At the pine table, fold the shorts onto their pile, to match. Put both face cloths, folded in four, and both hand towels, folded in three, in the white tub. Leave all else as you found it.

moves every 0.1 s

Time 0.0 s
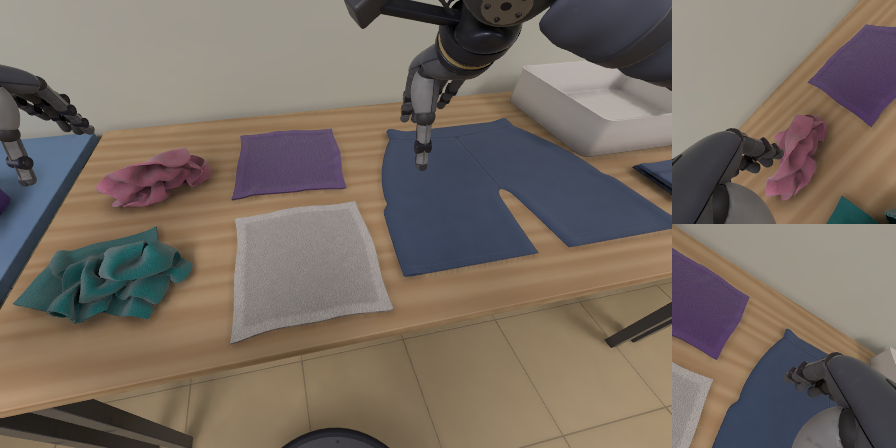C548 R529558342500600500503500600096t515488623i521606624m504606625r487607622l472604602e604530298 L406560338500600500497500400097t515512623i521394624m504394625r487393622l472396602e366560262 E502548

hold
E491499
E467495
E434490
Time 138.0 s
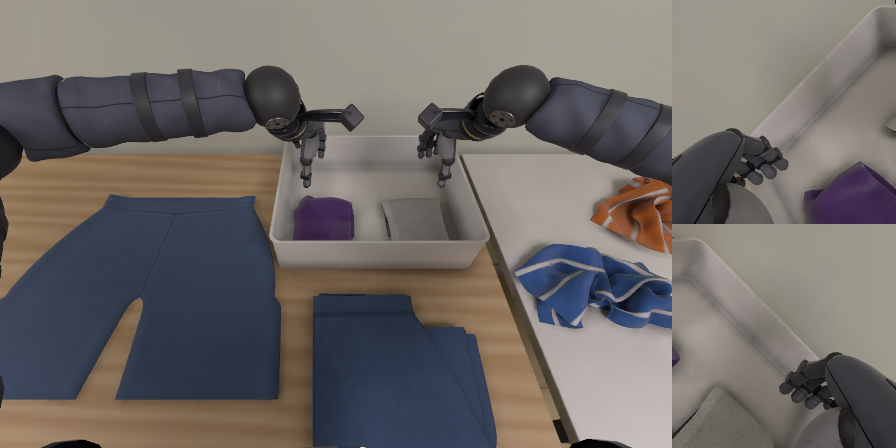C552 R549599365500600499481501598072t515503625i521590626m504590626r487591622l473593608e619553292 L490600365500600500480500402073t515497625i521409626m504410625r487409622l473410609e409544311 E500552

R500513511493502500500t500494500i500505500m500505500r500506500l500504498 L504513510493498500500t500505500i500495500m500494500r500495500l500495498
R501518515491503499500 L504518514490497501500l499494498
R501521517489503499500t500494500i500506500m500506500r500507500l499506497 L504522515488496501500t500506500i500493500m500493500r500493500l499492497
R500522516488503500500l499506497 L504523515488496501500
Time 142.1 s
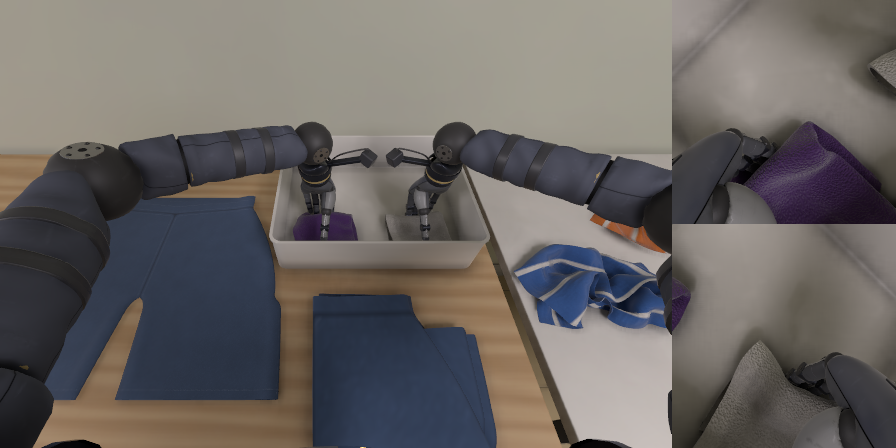C552 R548637356500585448495552585096t515488623i521604625m504606625r487607622l472605602e605566303 L496637356500585448495448415097t515512623i521394624m504394625r487393622l472396602e428565317 E500552

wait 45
R500500499t500501500i499500500m500498500r500498500l500499501 L500500499t500498501i500502501m500502500r500502500l500501501
R500501498t500503501i500498501m500496500r500496500l500497502 L500501498t500496501i500504501m500504500r500504500l500503501
R500501497 L500501498t500495502i500506502m500501500r500508500l500505503
R500501497t500504501i500496500m500496500r500497500 L500501498t500498501i500502501m500503500r500502500l500501500
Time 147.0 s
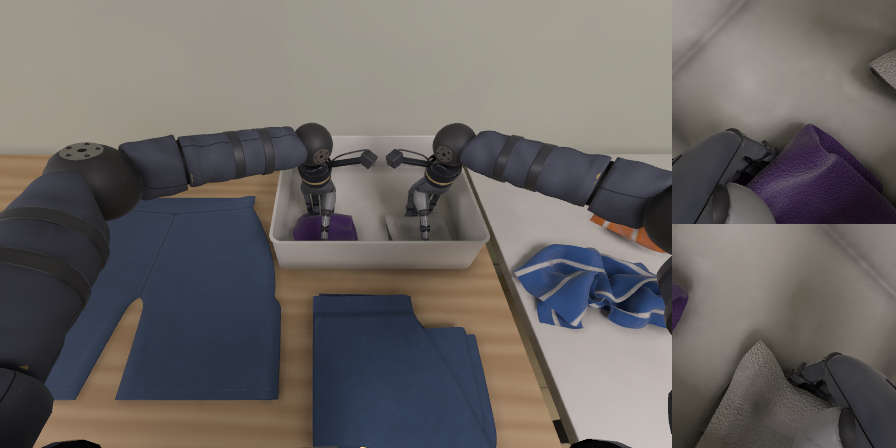C552 R548638356500585448495552585096t515490624i521603625m504603625r487603622l472602603e605566303 L496638356500585448495448415096t515509624i521400626m504396625r487398622l472399604e428565316 E500552

R500501498t500507501i500499500m500499500r500495500l500496502 L500501498t500495501m500501500r500504500l500502501
R500501498t500504500i500498500m500496500r500497500l500498501 L500502497t500488502i500501500m500503500r500502500
R500501497t500504501i500497501m500497501r500493500l500495503 Lt499498500i500500499m500505500
R500501497t500508501i500493501m500496500r500494500l500496502 L499501498t499500499i500500499r500502500l500499500
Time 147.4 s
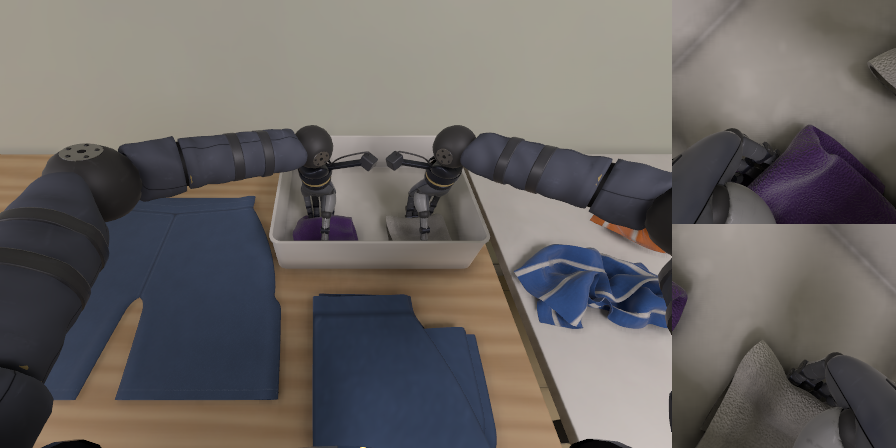C552 R548638355500585448495552585089t515496625i521600625m504600625r487599622l472599605e605567302 L496638355500585448495448415086t515501626i521403627m504398625r487401622l473404606e428565316 E500552

R500501498t500501500i500499500m500499500r500496500l500497501 L499501497m500505500r500502500
R499501498t500506500i500498500m500498500l500499500 L500502497t500498499i500501498m500505500r500504500l500501500
R499501497t500498499i500500499m500497500l500501500 Lt500495501i500495499m500502500r500502500l500501500
R500502497t500502500i500499500m500498500r500498500l499500500 L500501498t501485501i500502500m500504500r500503500l500502501
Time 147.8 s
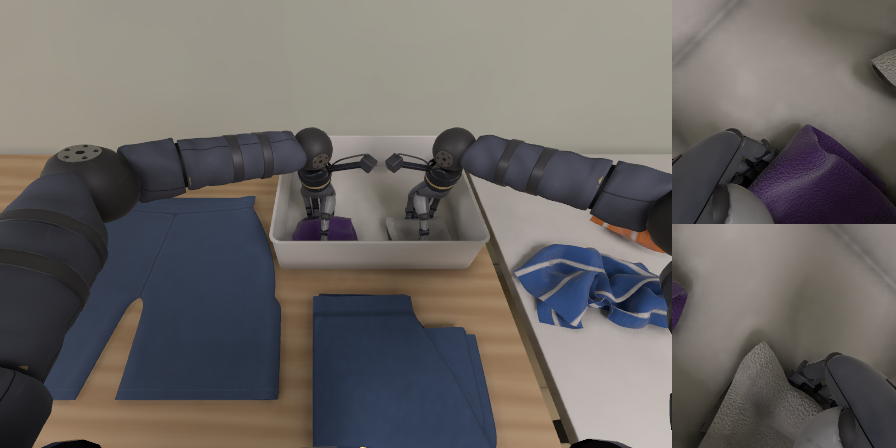C552 R548639354500585448495552585081t515501625i521596626m504597625r487594622l473593608e606567302 L496639354500585448495448415082t515501624i521405627m504404625r487404622l473404606e427566316 E500552

R500502498t500512501i500493501m500495500r500496500l500499500 L500501497t500498500i500500499
R500501498t500499500i500499500m500499500r500497500 Li500501499r500502500
Rt500507500i500495500m500497500r500498500l500499501 L500501499i500499499
Rt500494499i500501499m500499500r500501500l500502500 Li500502499
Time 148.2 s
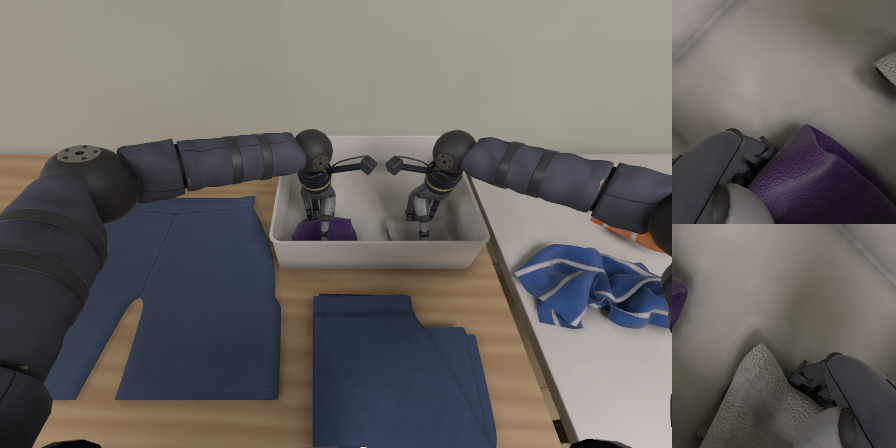C552 R548639353500585448495552585073t515505625i521592626m504593625r487591622l473592608e606567302 L496639353500585448495448415078t515498625i521404626m504407625r488407622l473405607e427566316 E500552

Rt500501500i500499500m500498500r500497500l500498501 Li500503500
Rt500495499i500501500m501500500r500502500l500501500 Lt500496500i500501500m500502500r500504500l500503501
Rm500501500r500502500 Lt500501500i500501500m500501500r500501500l500501500
Lr500499500
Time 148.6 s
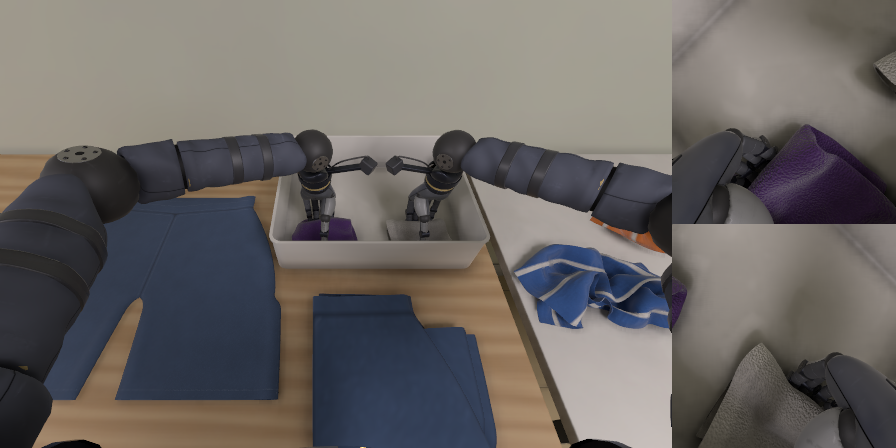C552 R548639353500585448495552585074t515503625i521592626m504592625r487591622l472592608e606567302 L496639353500585448495448415075t515497625i521406626m504408625r488409622l473407608e427566316 E500552

hold
R500500502 L500500502l500499500
R500500509m500499500 L500499509
R499500517 L501499517e510499502
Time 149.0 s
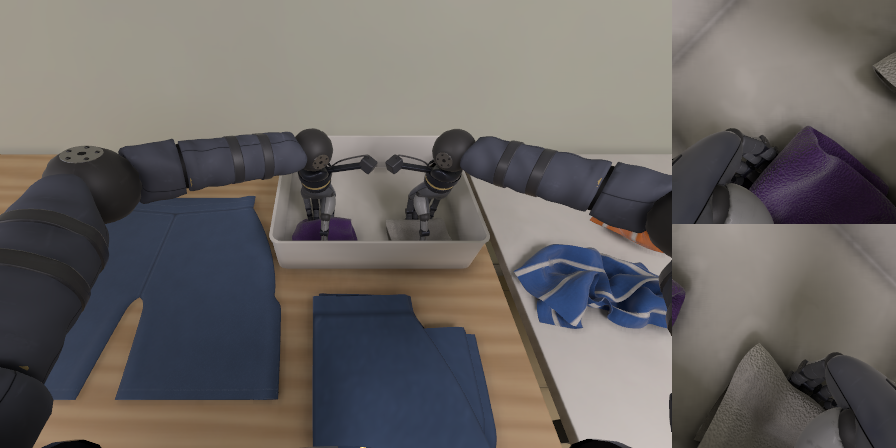C552 R548639355500585448495552585076t515502624i521592626m504593625r487593622l472594607e605567303 L496639355500585448495448415077t515499625i521407625m504408625r488407622l472406607e428566316 E500552

R499499524 L501499524e515498503
R500498527 L501499527500499500500e517500502
R501498525 L500498525e516501501
R500496521501500500500 L499496520502500499500e513499503
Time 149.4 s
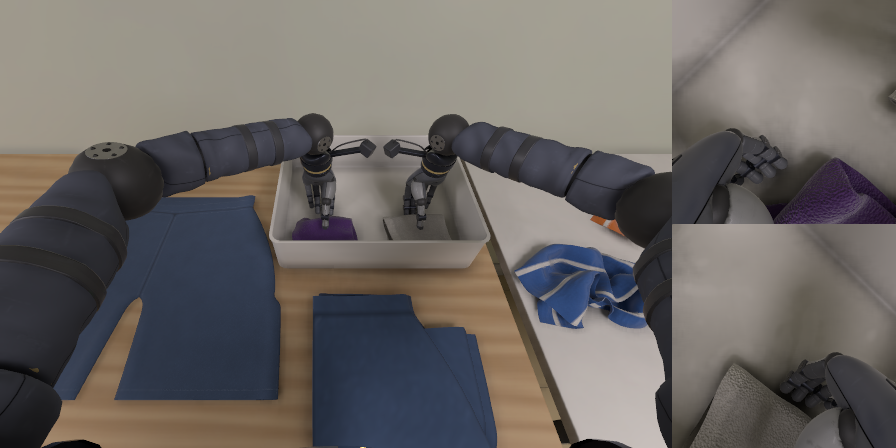C552 R548639365500585448495552585076t515502624i521592626m504592625r487593622l472594607e598567307 L496638365500585447495448415077t515499625i521407625m504408625r488407622l472406607e435566317 E500552

R500490516506499500500 L499491516507501499500
R501484513511499500500 L499485513511501499500
R501479509513499501500 L499479509513502499500
R500477505513498501500i500499500r500499500 L499475506513502500500r500501500
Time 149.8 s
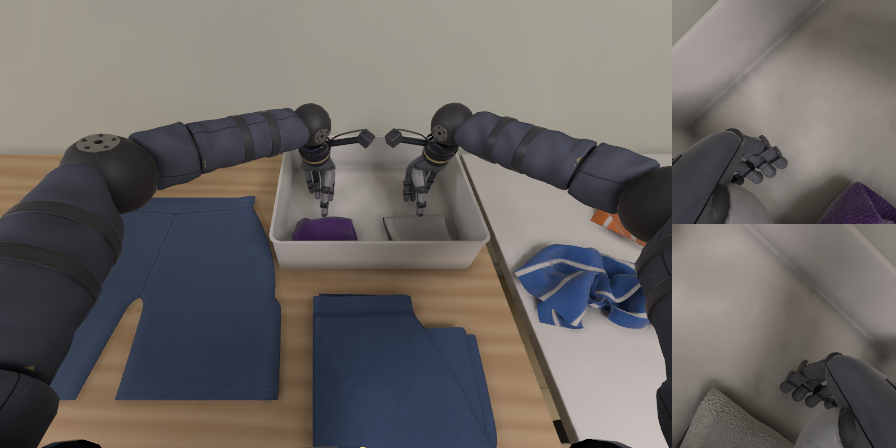C552 R548633372500591459494541591076t515502624i521592626m504592625r487593622l472594607e599565306 L496633372500591460493460409077t515499625i521407625m504408625r488407622l472406607e433562318 E500552

R500476501513498501500 L499476501512502500500t500495500i500503500m500502500
R500477497512497501500t500501500i500501500l500499500e519487489 L499477496512502499500t501500500i501500500m500501500l500501500
R500477492512497500500t500506500i500499500m500498500 L499477492512502499500t500496500i500502500m500502500
R498475488512497500500t500501500i500501500m500499500r500499500 L498476489512503499500t500501500i500501500m500501500r500501500l500501500
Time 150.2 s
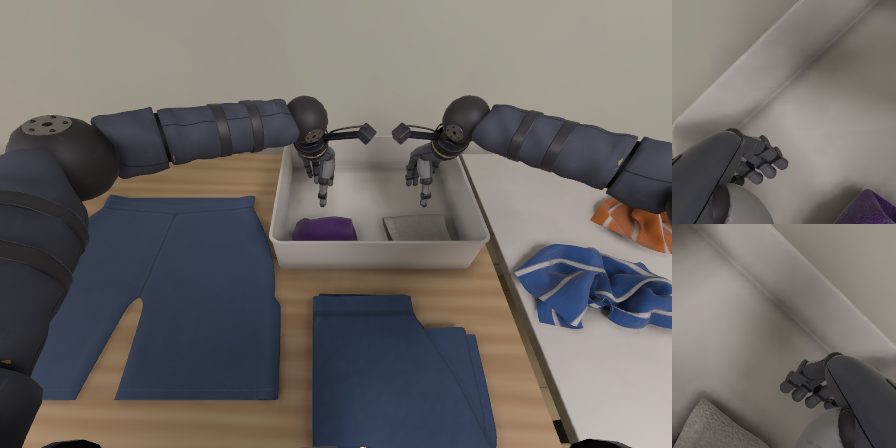C552 R548623372501597477489523597074t515503624i521592626m504592625r487592622l472593608e608560302 L495623371500597477490477403073t515497625i521409625m504409625r488408622l473407608e424555316 E500552

R497475485511497501500t500504500i500498500m500498500 L497475485512503499500i500501500e479482494
R498476484510498501500t500498500m500499500r500499500l500500501 L497476483511502500500t500501500l500502501
R499482485508499500500 L497481485508502500500
R499488489506499500500t500498500 L498488489505502500500
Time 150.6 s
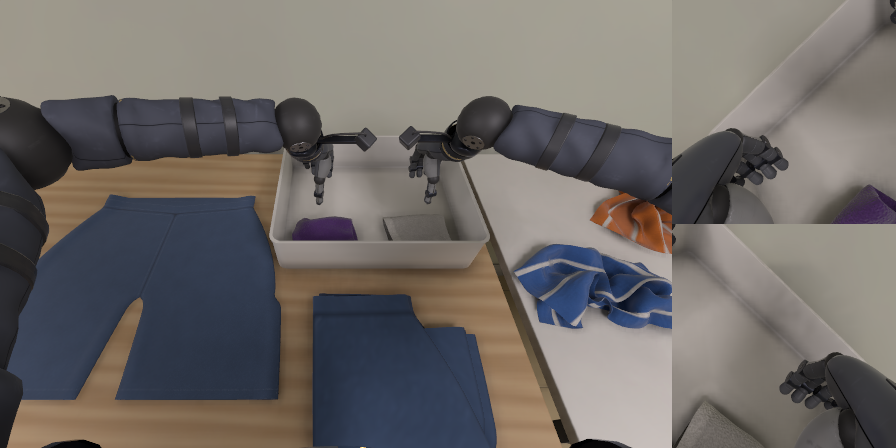C552 R547613366500600493486507599072t515504624i521591626m504590625r488591622l472593608e615557296 L494613366500600493486493401073t515497625i521410625m504410625r488409622l472409608e416549314 E500552

R499494495 L499494495l500499500
hold
hold
hold
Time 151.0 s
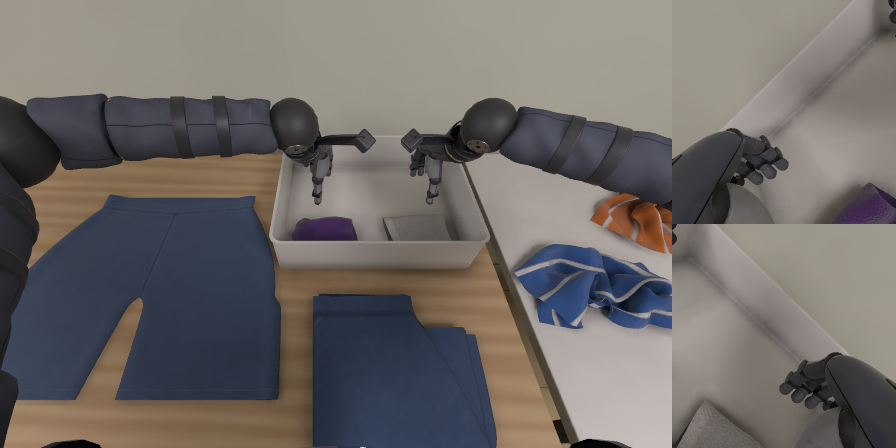C552 R547612365500600495486505599072t515503624i521590626m504590625r488591622l473591609e616557294 L494612364500600495485495401073t515497625i521410625m504410625r488409622l472408608e415548313 E500552

R500500499
Li500502500m500502500r500501500l500501501
L500502498499499500500t500498500m500501500r500502500
L500504496496499500500t500501500i500501500m500501500r500501500l500502501
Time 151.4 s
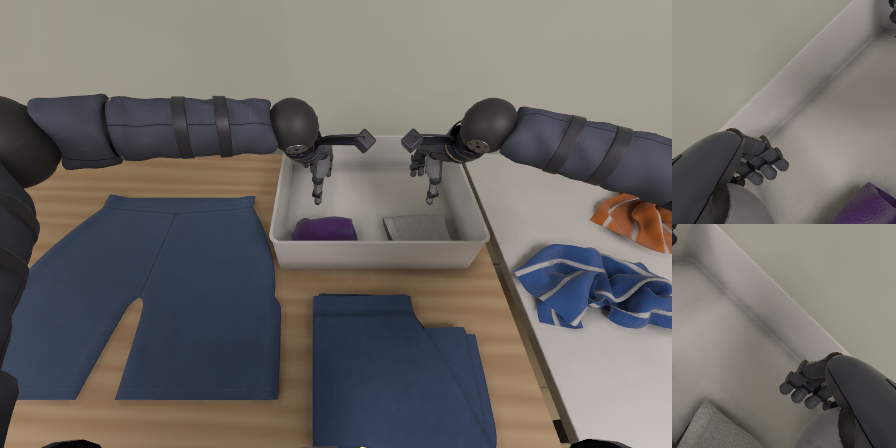C552 R547612364500600495486505599072t515503624i521590626m504590625r488591622l473591609e616557294 L494612364500600495486495401071t515496625i521411625m504411625r488410622l472409609e415548314 E500552

L501507493494499500500t500497500i500504500m500504500r500505500l500503501
L501510492492499500500t500497500i500505500m500505500r500505500l500505501
L501511491491499500500t500492500i500505500m500505500r500505500l500505500
L502511490491499501500t500495500i500505500m500505500r500505500l500504500
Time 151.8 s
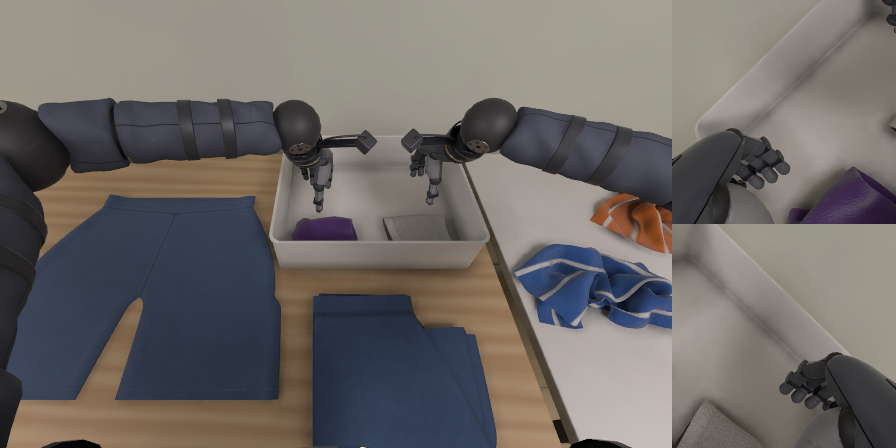C552 R547612364500600495486505599072t515503624i521590626m504590625r488591622l473591609e616557294 L494616360500599483487484402063t515493625i521416625m504416625r488415622l472415610e416550314 E500552

L502511490491498501500t500492500i500505500m500505500r500505500l500503500
L502511490491498500500t500495500i500505500m500505500r500505500l500504500
L502511491492499500500i500505500m500505500r500505500l500504500
L502511491492499500500t500495500i500505500m500505500r500505500l500505500
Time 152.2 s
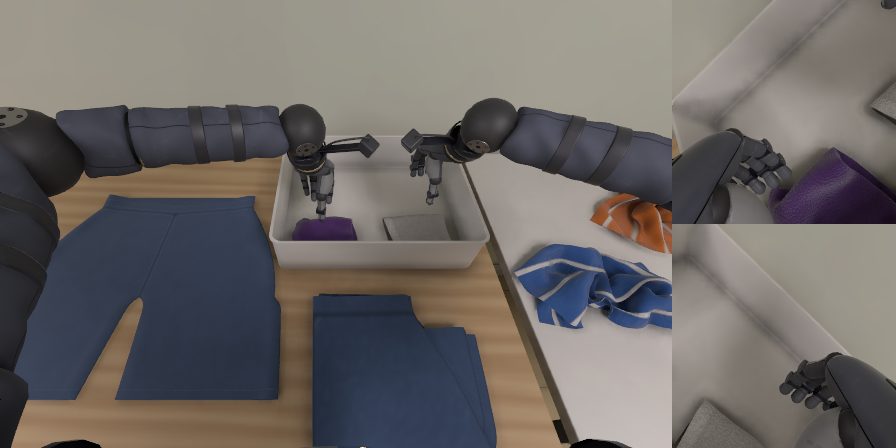C552 R547612364500600495486505599072t515503624i521590626m504590625r488591622l473591609e616557294 L495621356500596471489471405049t515486625i521422625m504422625r488421622l472420609e418553315 E500552

L502511490491499500500t500496500i500505500m500505500r500505500
L501510490491498501500t500496500i500505500m500505500r500505500l500504500
L501509492493498501500t500496500i500505500m500505500r500505500l500504500
L501507494495499500500t500495500i500504500m500504500r500504500l500504500
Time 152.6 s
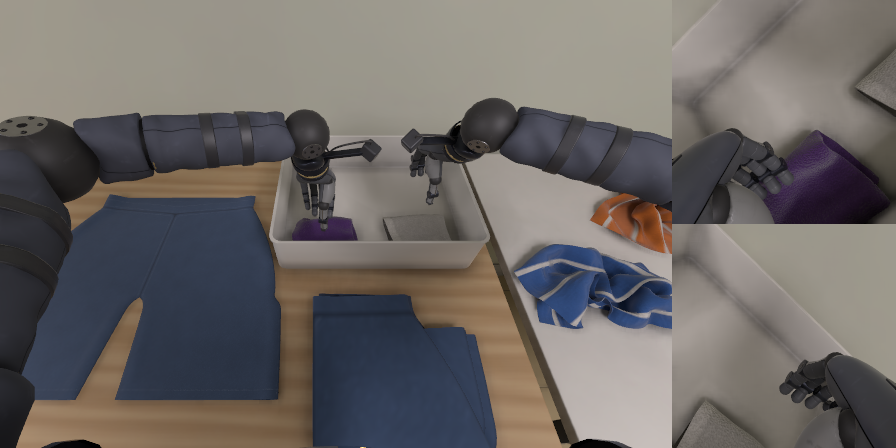C552 R547612364500600495486505599072t515503624i521590626m504590625r488591622l473591609e616557294 L496625352500592460492460409040t515482625i521428625m504427625r488427622l472424610e421556315 E500552

L500504497497500500500t500495500l500504500
Lt500496499i500502500e500497500
Lt500498500i500501500l500501500
hold
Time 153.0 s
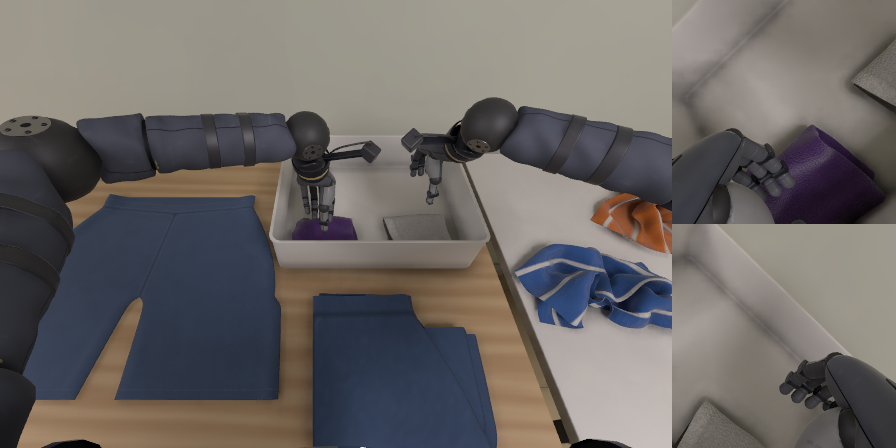C552 R547612364500600495486505599072t515503624i521590626m504590625r488591622l473591609e616557294 L496626350500590457492457410031t515476624i521431625m504431625r488430622l472428610e421556316 E500552

Li500499500
L500503499
L500507499
L501512500
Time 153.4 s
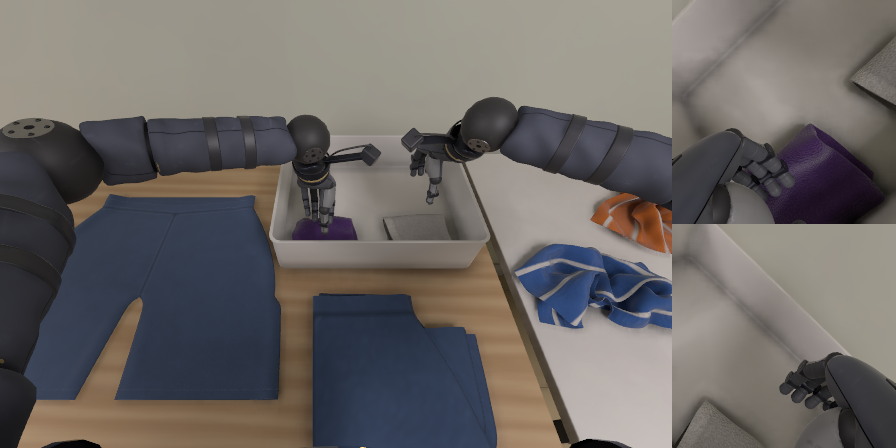C552 R547611364500600495486505599072t515503624i521590626m504590625r488591622l473591609e616557294 L496628350500590457492457410031t515476625i521430625m504431625r488430622l472428610e421556316 E500552

L501515501
L500515501
L500515500
L500514501500500500500
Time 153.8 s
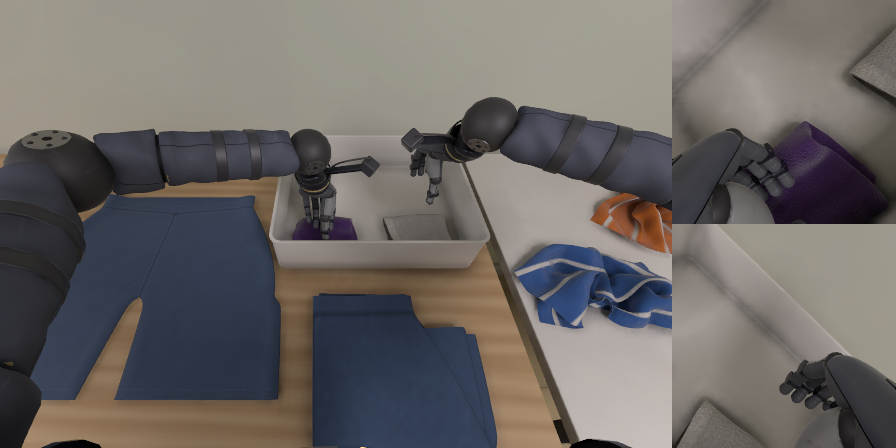C552 R547612364500600495486505599072t515503624i521590626m504590625r488591622l473591609e616557294 L496634351500590457492457410031t515476625i521430625m504431625r488430622l472428610e422560316 E500552

L500513503
L500511507
L500509511
L500507513
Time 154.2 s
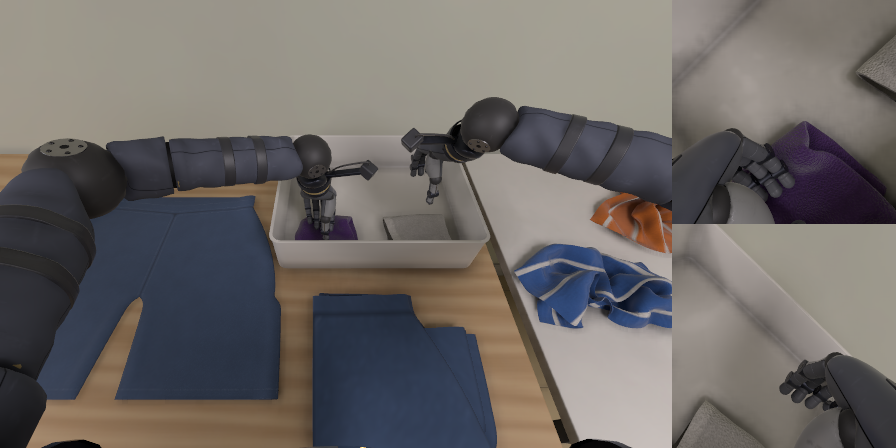C552 R547611364500600495486505599072t515503624i521590626m504590625r488591622l473591609e616557295 L496639354500590456492457410030t515476625i521431625m504432625r488430622l472428610e424563316 E500552

L500504514
L500502516
L500501516m500498501e509500502
L500500516m500497501e509497502
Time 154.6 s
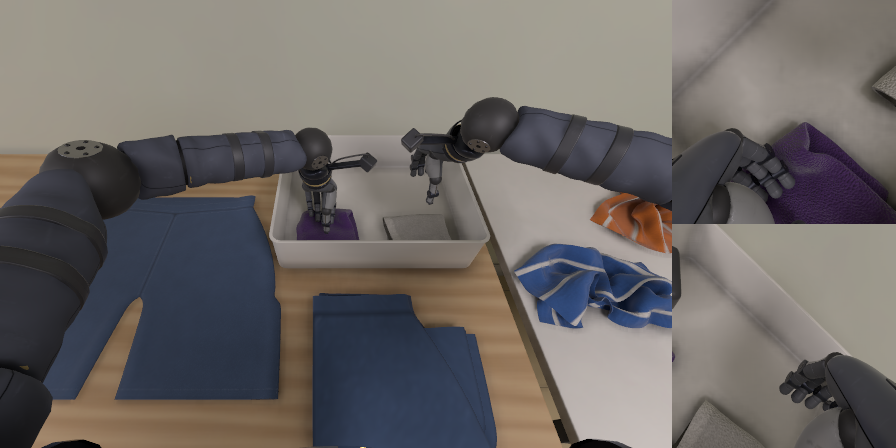C552 R547612364500600495486505599072t515503624i521590626m504590625r488591622l473591609e616557295 L496639360500590456492457410029t515476625i521432625m504432625r488431621l472428610e428564317 E500552

L499499516r499499500
L499496515
L499492512t500501500i500498501m500496501r499498500l500499500
L499489508502500500500m500496501r500499500
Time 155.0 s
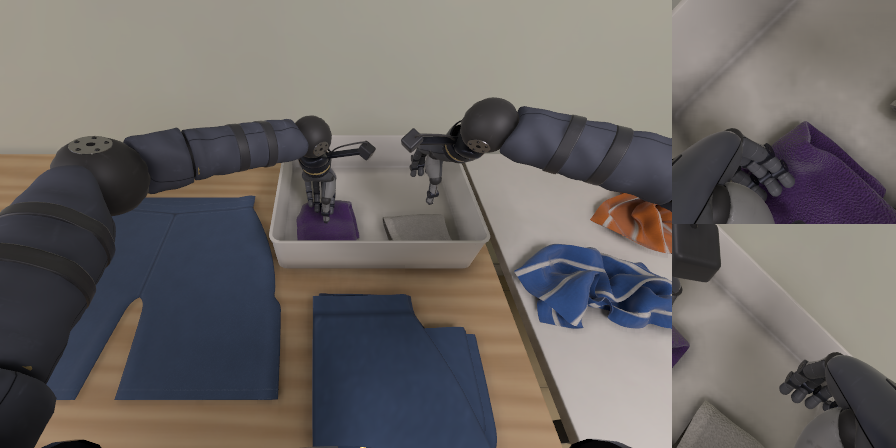C552 R547612364500600495486505599072t515503624i521590626m504590625r488591622l473591609e616557294 L496637366500590457492457410032t515476625i521430626m504429626r487429622l472428610e431563317 E500552

L499488503505501500500i500499500
L498487500507501500500t500501500m500499500r501499500l500499500
L498487499507501500500m500501499r501500500
L499487498507501499500t500502500i500498500m500500499r500498500l500498500
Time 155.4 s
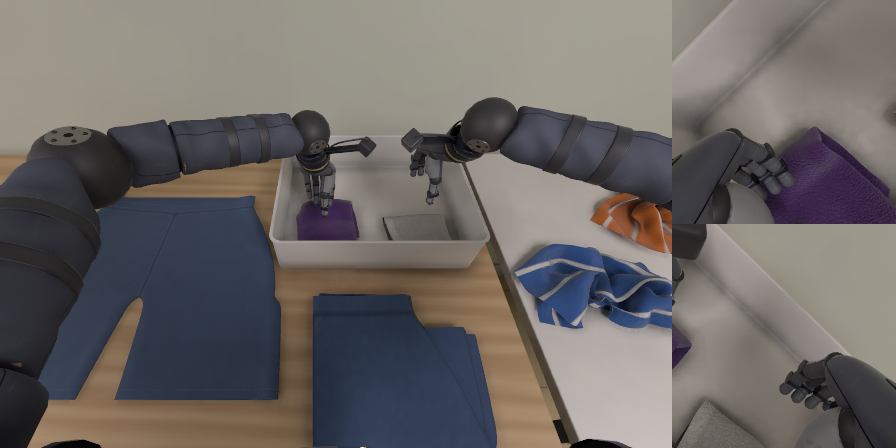C552 R547612364500600495486505599072t515503624i521590626m504590625r488591622l473591609e616557294 L496632367500594466490466407034t515477625i521429626m504428625r488429622l472427610e428560317 E500552

L498486498507501499500t500501500i500499500m500501500r500499500l500499500
L498485498507502500500t500502500i500498500m500498500r500498500l500498500
L498485498507502500500t500501500i500499500m500499500l500499500
L499485498507501500500t500502500i500498500m500498500r500498500l500498500
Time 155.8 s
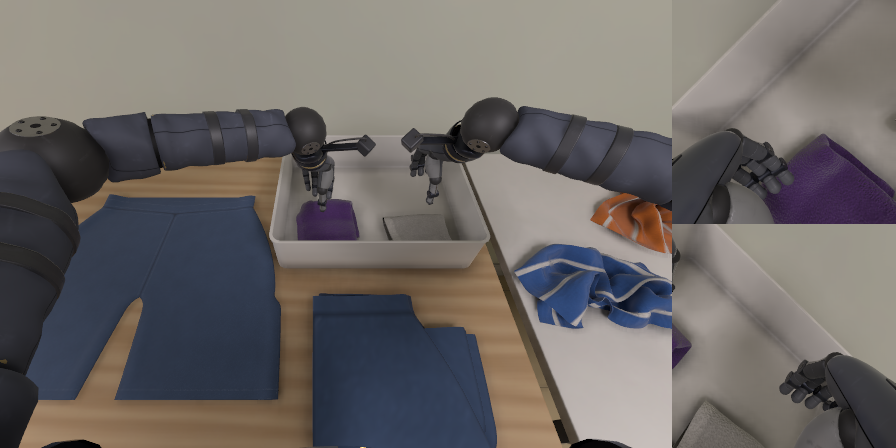C552 R547612364500600495486505599072t515503624i521590626m504590625r488591622l473591609e616557294 L495625367500597476488476404037t515479625i521427626m504427625r488427622l472425610e423556316 E500552

L499484498507501500500t500501500i500499500r500499500l500499500e492488498
L499484497507501499500t500502500i500498500m500498500r500498500l500498500e490488497
L499482496507501499500t500501500i500499500m500499500r499500500l500499500e491488497
L498482495507501500500t500503500i500498500m500498500r500498500l500498500
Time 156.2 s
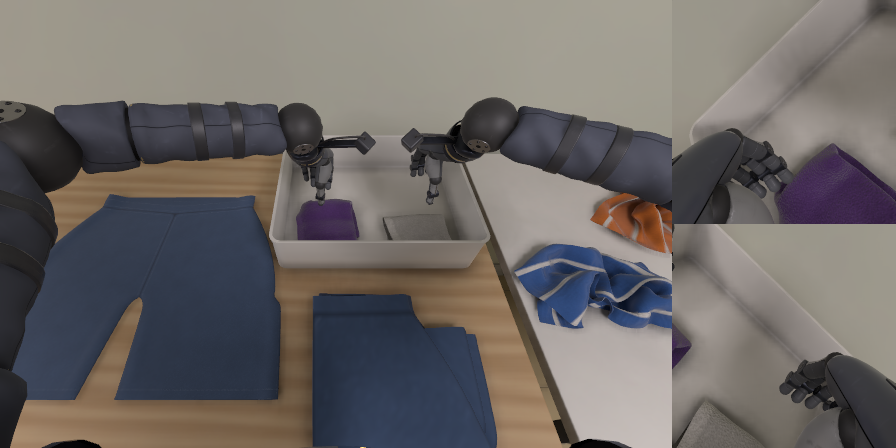C552 R547611364500600495486505599072t515503624i521590626m504590625r488591622l473591609e616556294 L494618366500599487487487402040t515480625i521426626m504425625r487425622l472423610e419551315 E500552

L498481495507501500500t500501500i500499500m500499500r500499500l500499500
L499484496505501500500t500502500i500498500m500498500r500498500l500498500
L499488497504501500500m500499500r500499500
L500494498
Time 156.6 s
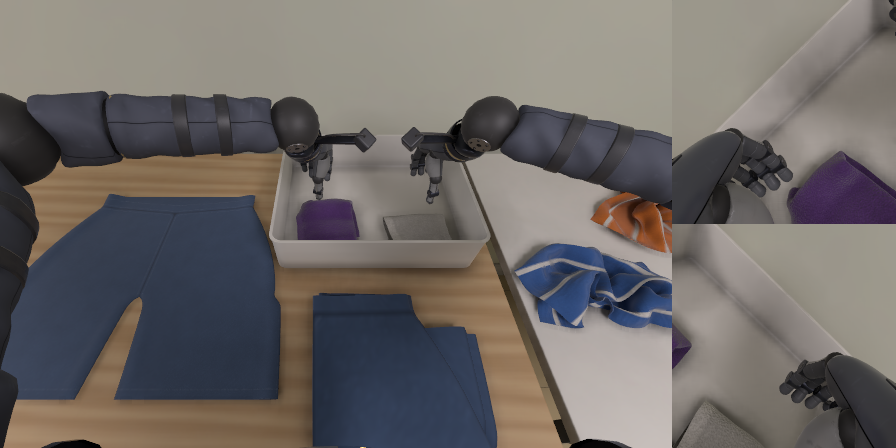C552 R547611364500600495486505599072t515503624i521590626m504590625r488591622l473591609e616557294 L494611364500600495485495401044t515482625i521424626m504424625r487423622l472421610e415547314 E500552

hold
hold
hold
R501491494501499500500 L495490495501501500500t500501500m500499500r500499500
R502481488501498500500 L489481489502502500500t500504500i500497500m500497500r500497500l500497500
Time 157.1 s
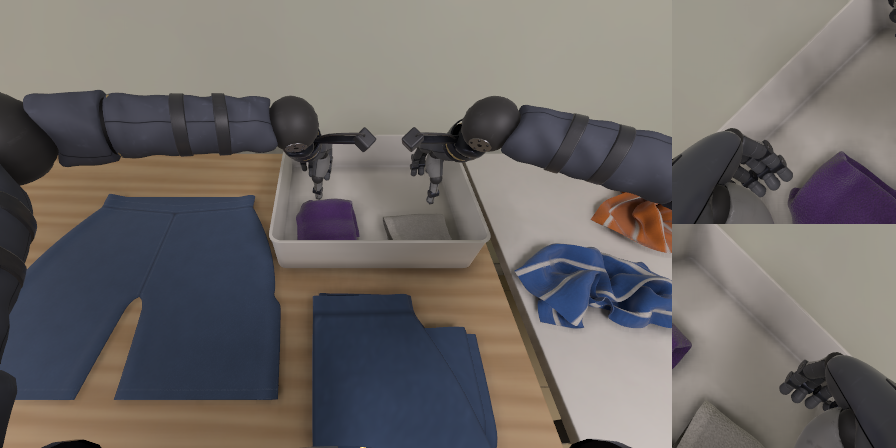C552 R547610363500600495485505599072t515503624i521590626m504590625r488591622l473591609e617556293 L493610363500600495485495401045t515483625i521423626m504423625r487423622l472421610e414546313 E500552

R504472481502498500500e513486487 L483472481503502500500t500510500i500491500m500491500r500491500l501493500
R504469476503497500500 L478469476503503500500t500503500i500497500m500497500r500497500l500497500
R505474473503496500500 L476473474502504499500t500508500i500492500m500492500r500491500l500492499
R505481472502495500500 L475481472501504500500t501508500i500492500m500492500r500492500l500492498
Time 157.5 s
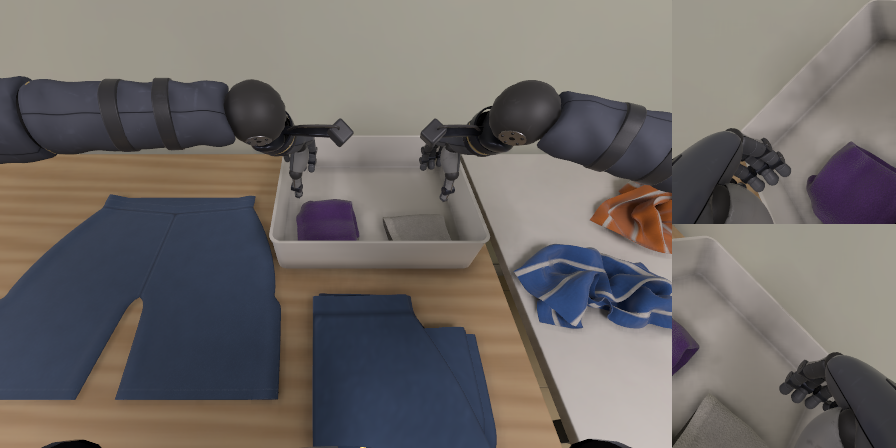C552 R549599354500600499481501598072t515503624i521590626m504590625r488591622l473591609e623552287 L485599355501600500480500402058t514489625i521417626m504417625r487416622l472415610e402541306 E500552

R505487472501494500500 L474488471501506500500e469493476
R505491471500493500500 L474491471500508500500
R505493469499492500500 L473493469499508500500l500499500
R505493467499491500500 L472494468500508500500
